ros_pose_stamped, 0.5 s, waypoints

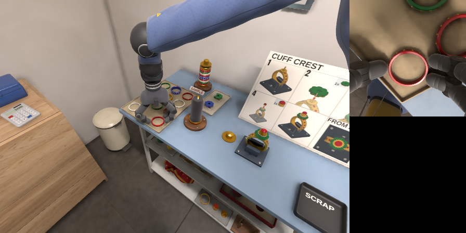R 587 236 14, 0 0 -100, 50 -86 0, 55, tips 0 -40 164, 15 38 165, -15 38 166. Camera 133 22 532, 68 20 -71, 28 -96 0
pose: {position: {x: 0.5873, y: 0.2355, z: 0.0141}, orientation: {x: 0.966, y: 0.260, z: -0.001, w: 0.002}}
gripper: {position: 0.0550}
thumb: {thumb_x: 0.0000, thumb_y: -0.0398, thumb_z: 0.1642}
index: {index_x: 0.0152, index_y: 0.0376, index_z: 0.1654}
middle: {middle_x: -0.0152, middle_y: 0.0378, middle_z: 0.1657}

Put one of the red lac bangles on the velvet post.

pose: {position: {x: 0.5881, y: 0.2348, z: 0.0124}, orientation: {x: 0.966, y: 0.260, z: 0.000, w: 0.004}}
gripper: {position: 0.0453}
thumb: {thumb_x: 0.0000, thumb_y: -0.0347, thumb_z: 0.1616}
index: {index_x: 0.0152, index_y: 0.0320, index_z: 0.1596}
middle: {middle_x: -0.0152, middle_y: 0.0319, middle_z: 0.1600}
